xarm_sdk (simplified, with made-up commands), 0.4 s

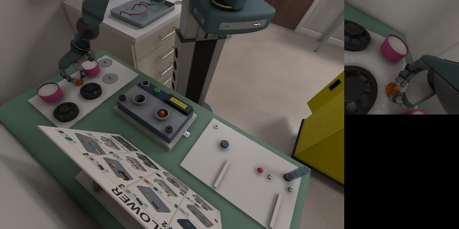R 83 -652 33, 0 0 -100, 1 -100 0, 23, tips 15 28 125, 24 66 125, 6 66 125. Base. Camera 716 -421 563, -54 20 -81, 26 96 6
arm.set_servo_cartesian([83.2, -651.6, 32.9, 179.8, 0.0, 0.6])
arm.set_gripper_position(206)
arm.move_thumb(15.1, 27.6, 124.6)
arm.move_index(23.5, 66.0, 125.2)
arm.move_middle(6.2, 65.7, 125.2)
base.move(0.0, 0.0, 0.0)

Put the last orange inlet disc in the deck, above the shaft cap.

arm.set_servo_cartesian([83.1, -651.6, 33.0, 179.8, -0.1, 0.7])
arm.set_gripper_position(84)
arm.move_thumb(15.2, 36.3, 124.6)
arm.move_index(23.6, 59.4, 125.2)
arm.move_middle(6.2, 57.4, 125.3)
base.move(0.1, 0.0, 0.0)
